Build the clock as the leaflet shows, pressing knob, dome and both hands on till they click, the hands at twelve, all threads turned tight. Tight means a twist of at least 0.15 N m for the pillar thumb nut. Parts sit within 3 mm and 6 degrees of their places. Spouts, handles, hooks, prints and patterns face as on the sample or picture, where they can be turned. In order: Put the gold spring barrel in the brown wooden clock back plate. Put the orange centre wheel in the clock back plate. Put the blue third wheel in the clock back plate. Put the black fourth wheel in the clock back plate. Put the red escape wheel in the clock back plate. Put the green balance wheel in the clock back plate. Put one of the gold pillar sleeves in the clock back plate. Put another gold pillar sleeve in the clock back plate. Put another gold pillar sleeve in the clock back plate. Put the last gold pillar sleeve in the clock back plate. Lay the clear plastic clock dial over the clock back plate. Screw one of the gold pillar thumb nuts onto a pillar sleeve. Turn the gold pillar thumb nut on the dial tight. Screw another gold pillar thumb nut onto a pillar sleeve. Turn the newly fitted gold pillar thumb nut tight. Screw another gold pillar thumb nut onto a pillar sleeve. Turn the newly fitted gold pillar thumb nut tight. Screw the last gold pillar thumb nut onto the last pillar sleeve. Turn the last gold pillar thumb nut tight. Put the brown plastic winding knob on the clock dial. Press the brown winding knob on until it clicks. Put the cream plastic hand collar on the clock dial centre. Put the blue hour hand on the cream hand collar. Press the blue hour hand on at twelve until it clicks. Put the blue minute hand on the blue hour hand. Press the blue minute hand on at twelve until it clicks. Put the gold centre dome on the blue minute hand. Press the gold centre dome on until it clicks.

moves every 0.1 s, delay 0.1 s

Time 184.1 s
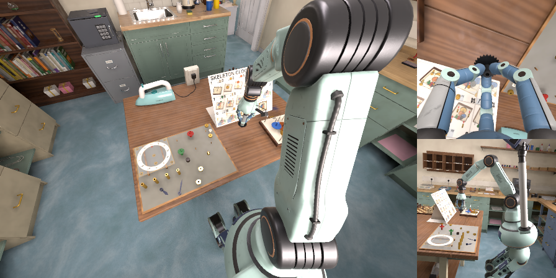C556 R549634376499600500401499483007t500489646i511507646m491505647e543520305 E476555

R556496520500516499500
R557496521500517499500
R556498520500516499500
R557499520500514499500
R556501520501513499500
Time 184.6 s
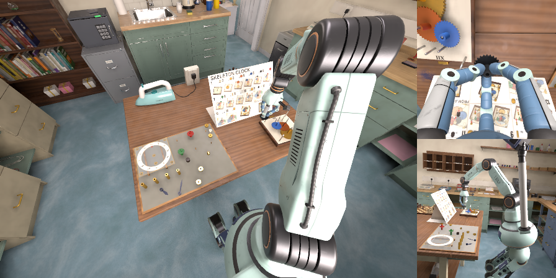C556 R580632387499600499401499514007t500489646i511507646m491505647e556527313 E476555

R553504520501511499500
R541510515500507499500
R527514509500503500500
R513509504
R503503501501500499500
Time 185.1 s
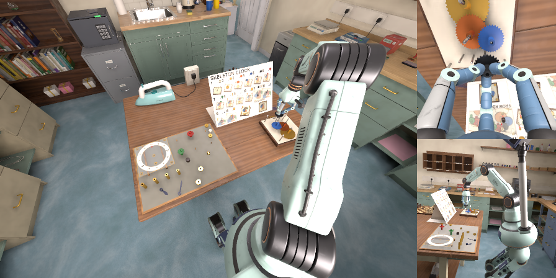C556 R603636394499600499404499528007t500489646i511507646m491505647e569539322 E476555

R500500500
hold
hold
R500503500
R500505499
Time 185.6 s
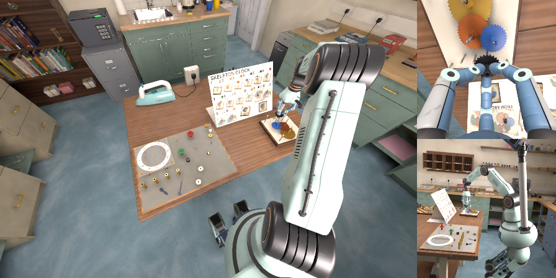C556 R603637395500600500404500528007t500489646i511507646m491505647e569539322 E476555

R499506500
R499506502
R500505502
R500504500
hold
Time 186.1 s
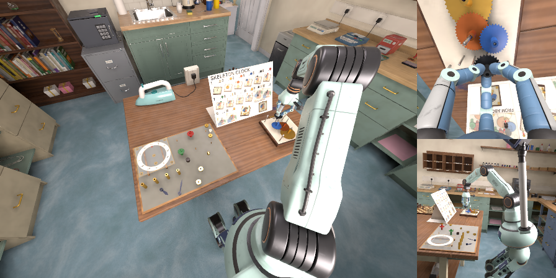C556 R603640395500600500404500528007t500489646i511507646m491505647e570541323 E476555

hold
hold
R500508500
R500517500
R500520500
R500517500
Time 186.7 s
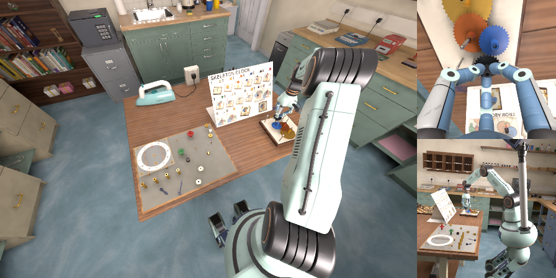C556 R603644395500600500404500528007t500489646i511507646m491505647e570542325 E476555

R499512499
R499509499
R500505500
hold
hold
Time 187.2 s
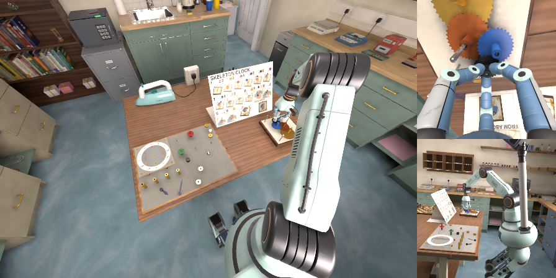C556 R603650395500600500404500528007t500489646i511507646m491505646e571545326 E476555

R500500500500499500500t500504498i494497497m506498497
R500500500500497500500t500499500i499500500m501500500
Rt500498500i502501500m498501500
R500500500t500496500i504502500m496502500
Rt500494500i505503500m493504500
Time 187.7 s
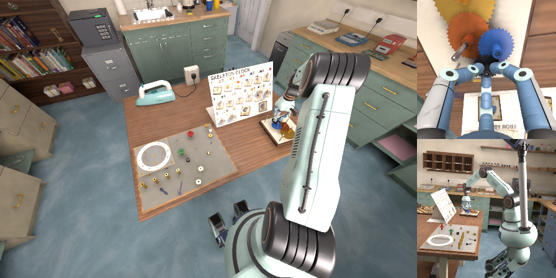C556 R603650395500600500403500525011t500487646i513507647m489506647e571545326 E476555

Rm494504500
Ri501501500m496502500
R499497500t500496500i503502500m496503500
R499486500t500496500
R495475499
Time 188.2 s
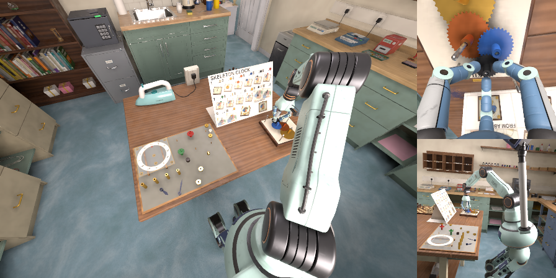C556 R603649395500600500403500525025t500480646i518510646m482510647e571545326 E476555

R476473496
R454476492
R441483490
R438491489
R436496489
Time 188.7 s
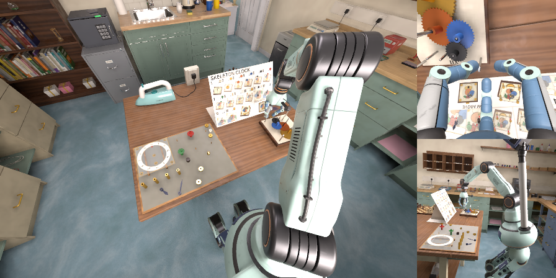C555 R582637391500600500403500525029t500477646i519511647m481511647e561534320 E476555

R436498489
R436499489
R436500489
R437502489
R436503489
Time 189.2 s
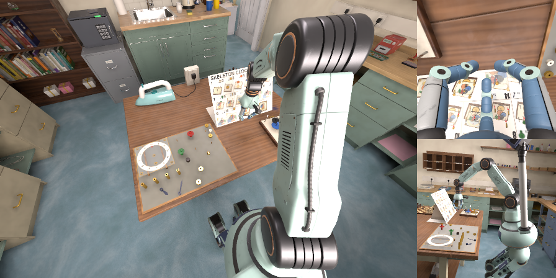C556 R547636385501600500403501525029t500477646i519511647m481511647e545527313 E476555

R436504489
R437505489
R437506489
R436506489
R437507490
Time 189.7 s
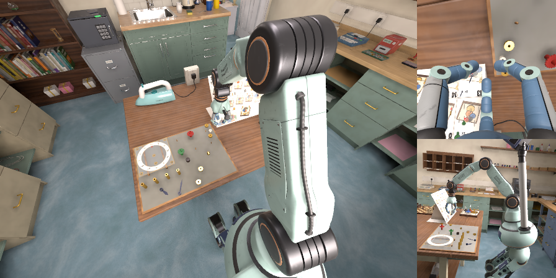C556 R512639379501600500403501526029t500477646i519511647m481511647e531527311 E476555

R437510489
R440511490
R443513490
R457514492
R472513495
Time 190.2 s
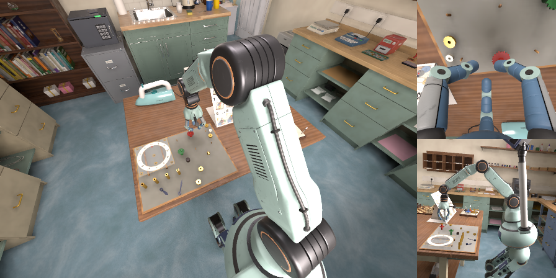C556 R479645374501600499403501525029t500477646i519511647m481511647e517533312 E476555

R487507498501500501500
hold
hold
hold
R501506500t500504500i496498500m504497500
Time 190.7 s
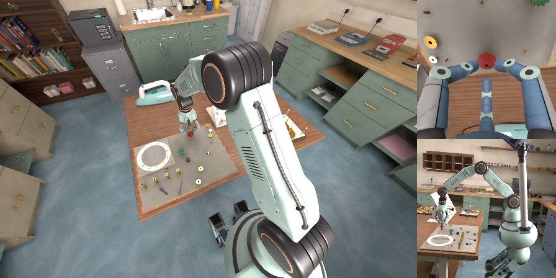C556 R474648373500600500403500526029t500477646i519511647m481511647e512536313 E476555

R501512500
R500514500t500504500i496498500m505497500
R500513500t500504500i496497500m505497500
R500509500t500504500i496497500m505497500
Rt500504500i496497500m505497500
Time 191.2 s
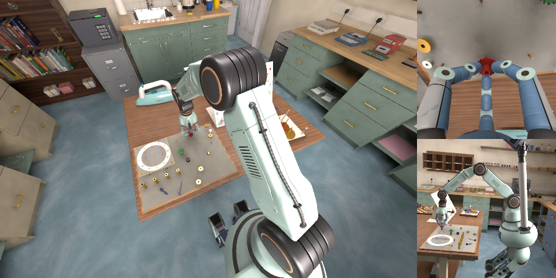C556 R474654373500600500403500526017t500483646i515508647m486508647e512538314 E476555

R500500500t500504500i495498500m505497500
Rt500504501i495498500m505497500
Rt500502500i499500499m501500499
Rt500502498i495497497m506497496
R500499500t500506496i491495494m510495494
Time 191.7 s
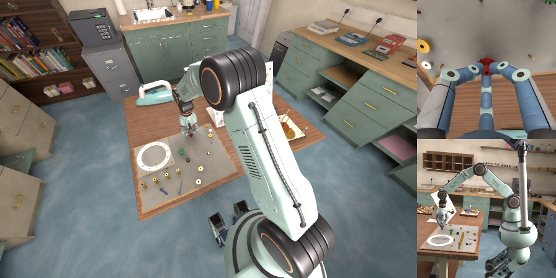C556 R474654373500600500403500526010t500487647i512507647m489506648e511539315 E476555

R500488500t500508496i488493493m513493493
R503475501
R516467503500502500500m511495494
R532466506500504500500
R547474509499506500500t500507496
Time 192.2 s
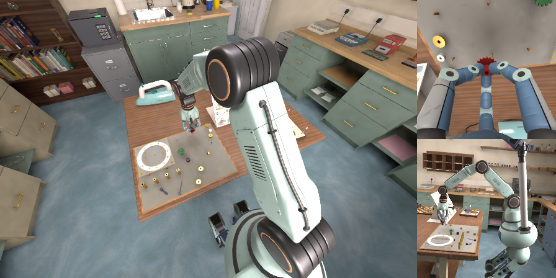C556 R479643374500600500404500527007t500488646i511506646m491505647e515534312 E476555

R557483512499507500500
R560490513500509500500
R560492512500510499500
R560493512500511499500
R562493512500512499500
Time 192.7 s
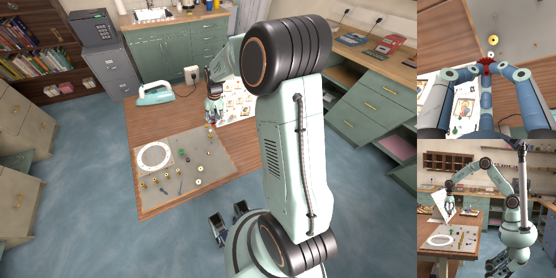C556 R510635380500600500409500542007t500488646i511506646m491505647e529526310 E476555

R562494512500512499500
R561495512500512499500
R560495512500513500500
R561496512500513500500
R561497512500513499500
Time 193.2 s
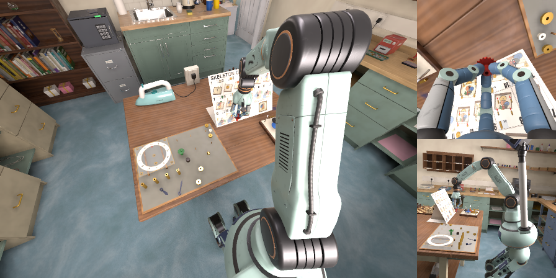C556 R544632386499600500422499563007t500488646i511506646m491505647e542525311 E476555

R561497512500512499500
R562498512500512499500
R561498512500512499500
R562499513500511499500
R560500512500510499500
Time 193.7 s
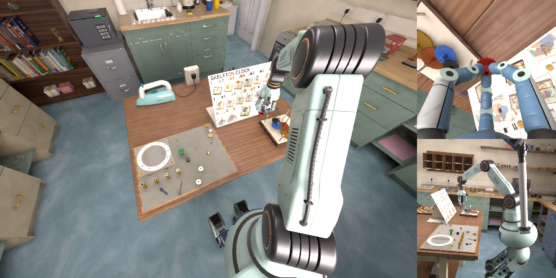C556 R581631394499600500440500580007t500488646i511506646m491505647e558532318 E476555

R562502512500509499500
R558505512500507500500
R547511510501505500500
R532515506501503499500
R515510502
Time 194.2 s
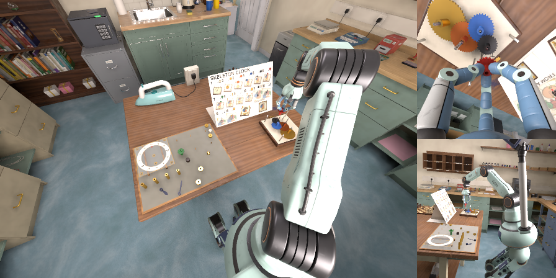C556 R607634398499600500449500586007t500488646i511506646m491505647e571542324 E476555

Rm511496494
hold
hold
R500500501
hold
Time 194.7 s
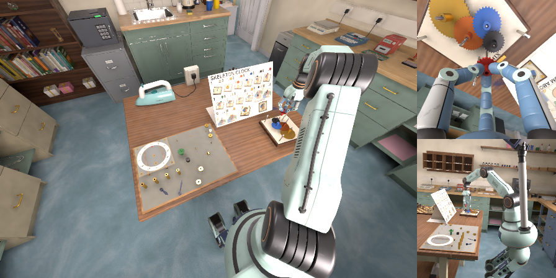C556 R610636399500600500450500586007t500488646i511506646m491505647e573545325 E476555

R499502500
R498504500
R499506500
R500506501
R501506502
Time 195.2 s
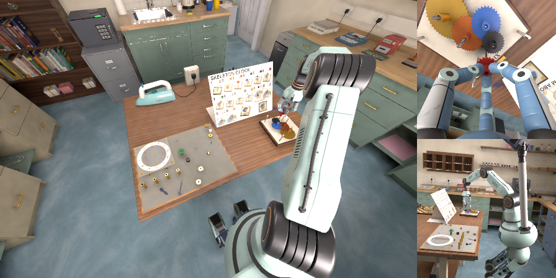C556 R609638399500600500450500586007t500488646i511506646m491505647e573545326 E476555

R500505501
hold
hold
R500500500
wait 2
R500508499
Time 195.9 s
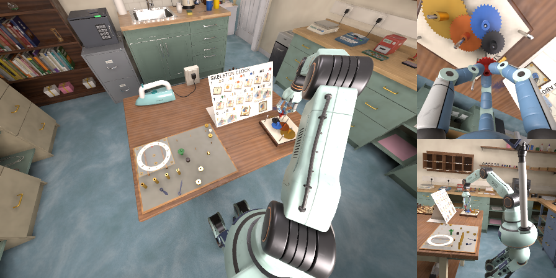C556 R609640399500600500450500586007t500488646i511506646m491505647e574546326 E476555

R500517499
R500519500
R499516500
R499513499t501507497i487493493m511496494
R499510500
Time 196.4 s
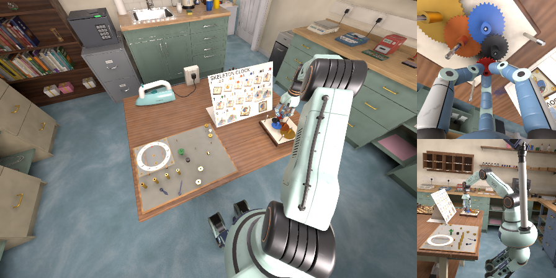C556 R609647399500600500450500586007t500488646i511506646m491505647e574549328 E476555

R499505500
hold
hold
R499500500500498500500t500506497i491496495m509497496
R499499500500497500500t500502499i497498499m503499499
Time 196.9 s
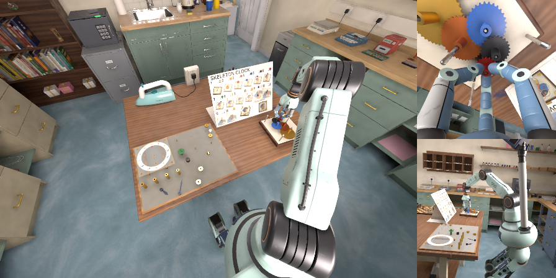C556 R609649399500600500449500586007t500487646i511505646m491505647e574550328 E476555

Rt500499500i501500500m499501500
Rt500497500i503501500m498502500
Rt500495500i504503500m496503500
Rt500494500i505503500m494505499
Rt500497500
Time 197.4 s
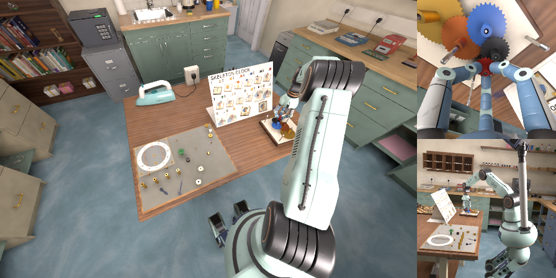C556 R609649399500600500447500585015t500483646i514507646m487507647e574550328 E476555

R501498500m497502500
R501490500
R499481500i500501500
R495472498
R492468496
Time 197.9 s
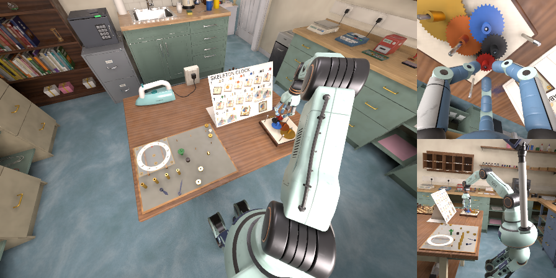C556 R609643399500600500447500585022t500480646i517509647m483510647e574548327 E476555

R490472496
R490482496
R494492497
hold
R500500500
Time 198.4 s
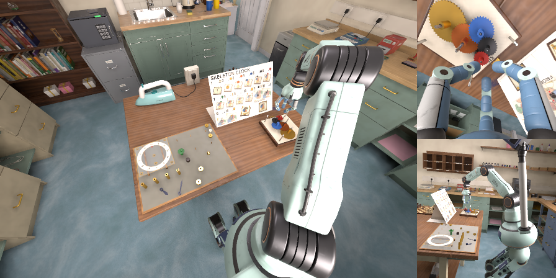C556 R605633397500600500447500585022t500480646i516510647m483510647e570540323 E476555

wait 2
Rt500491504i508504503m493504503
Rt500471507i525514506m475514506
Rt500453503i543525503m458525503
Rt500453497i545526497m455526497
Rt500465494i532519494m468519494
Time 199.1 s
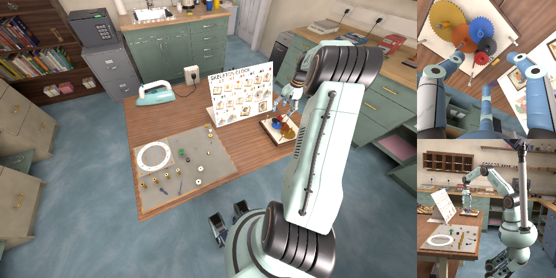C556 R605633397500600500447500585094t500443652i547527653m453527653e570540323 E476555

hold
hold
Ri502501499m498501499
R498499499t500506499i496497499m504497499
R489496496t500513500i490494500m510494500
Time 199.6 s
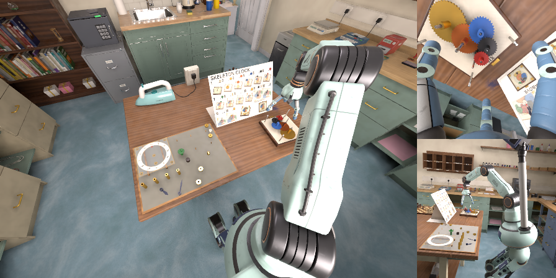C556 R605633397500600500447500585142t500418647i570541647m429541647e570540323 E476555

R476493491i490494500
R460494484t500509500i491495500m509495500
R447497479t500506499i491495499m509495499
R441501477t500505499i491495499m509495499
R440503476t500505500i490494500m509495500
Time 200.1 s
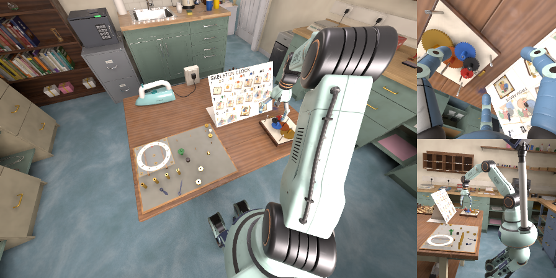C556 R585631390500600500448500585112t500434647i555532647m445532647e561531317 E476555

R440504476t500507500i489494500m510494500
R440504476t500508500i489494500m511494500
R440505477500499501500t500508500i489494499m510494500
R440506477t500508500i490494494m510494495
R441506477t500508500i490494490m510494491
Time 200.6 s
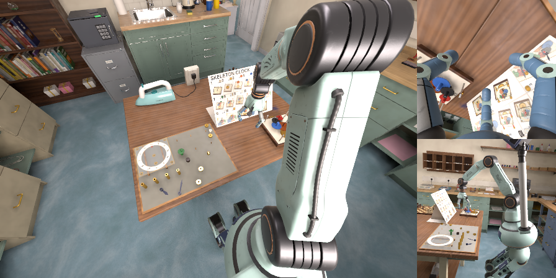C556 R552633377501600501447500585082t500445647i539523646m459523646e546521307 E476555

R440507476t500508500i489493488m512493487
R440508476t500511495i490494492m510494491
R441508477t500512492i490494496m510494495
R440509477t500512489i492495498m509495498
R441509477t500513490i495497499m506497499
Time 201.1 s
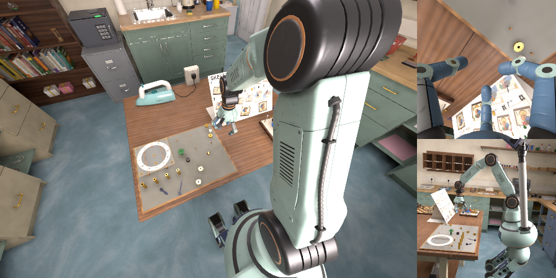C556 R519638364501600500447500585045t500462641i523513633m476514633e535518300 E476555

R440510477t500510494i495497500m505497500
R441510477t500507497m504498500
R441511477t500505499
R442513478t500504500
R443514479t500506500
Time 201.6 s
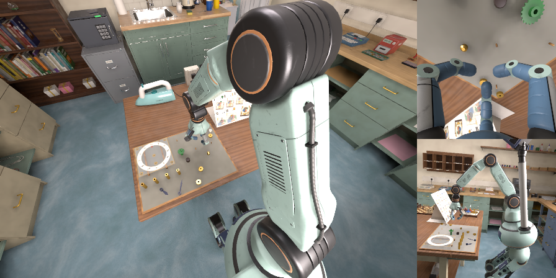C556 R486643351501600500447501585026t500475632i517510633m483510633e522520299 E476555

R447515480t500503499i497499498m502499498
R460515485t500503500i500500499m499500500
R474514490i501500500m499500500
R488508495
R497502499500499501500
